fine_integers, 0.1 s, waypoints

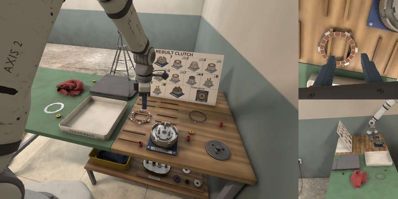R 510 -265 942, 0 0 -100, -100 1 0, 43. Base. Camera -28 -242 1333, 82 -7 -57, -7 -100 3
50952,-26494,94179,22104,-22300,40,4324,0,0,0

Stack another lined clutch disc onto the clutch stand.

53861,-24683,88218,21066,-23360,108,4324,2,0,0
